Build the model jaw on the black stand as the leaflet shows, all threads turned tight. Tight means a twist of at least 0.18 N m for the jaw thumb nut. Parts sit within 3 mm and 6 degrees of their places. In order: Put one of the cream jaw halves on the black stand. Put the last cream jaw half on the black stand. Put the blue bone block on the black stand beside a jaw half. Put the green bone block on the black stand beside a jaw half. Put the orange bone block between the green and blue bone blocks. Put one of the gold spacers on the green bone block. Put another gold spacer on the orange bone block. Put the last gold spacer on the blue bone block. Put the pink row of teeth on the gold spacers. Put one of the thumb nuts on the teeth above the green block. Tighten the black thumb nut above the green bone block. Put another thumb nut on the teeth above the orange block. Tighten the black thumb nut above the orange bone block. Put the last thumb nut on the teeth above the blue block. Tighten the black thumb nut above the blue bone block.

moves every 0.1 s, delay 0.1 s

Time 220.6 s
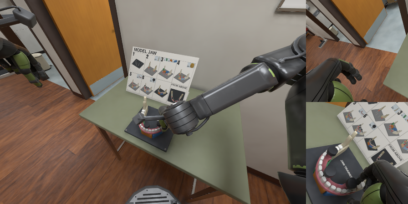C544 R514598315500600500496500600016t516526624i515571626m506543574r490540566l478539559e584522304 L405547328498600502555502416040t515481625i524426626m506426625r490460566l478461559e374532253 E497544

Ri500498500
hold
Ri500501500
Ri500502500
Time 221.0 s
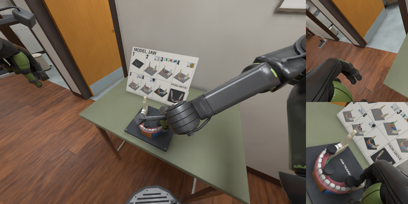C544 R514598315500600500496500600015t515526624i515567625m506543574r490540566l478539559e585522304 L404547328499600502555502416040t515481625i524426626m506426625r490460566l478461559e374532253 E497544

R501499509
R500499524
R495500523
R487499509
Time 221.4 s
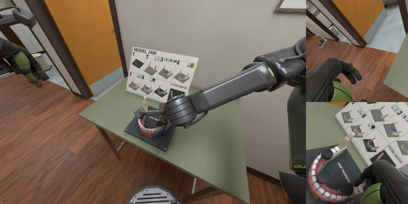C544 R514598321500600500496500600015t515526624i515569625m506543574r490540566l478539559e586522304 L404547328499600502555502416040t515481625i524426626m506426625r490460566l478461559e374532253 E497544

R480499500
R477499500t506503500
R481499492t511507500i500499500
R491499477t513513500
